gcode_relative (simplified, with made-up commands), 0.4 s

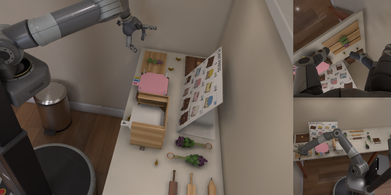R 754 -148 153, 32 -31 -89, 93 -7 36, 60, tips 0 -52 176, 30 125 157, 0 32 161, -30 125 157. Base. Camera -351 -797 1006, 62 32 -71, 53 -85 9

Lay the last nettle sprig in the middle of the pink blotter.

G91 G1 X15.8 Y-7.7 Z-14.6 A-1.3 B8.4 C13.4 S30.5
M100 (thumb) 0.0 15.3 -14.5
M100 (middle) 0.0 -6.3 0.4
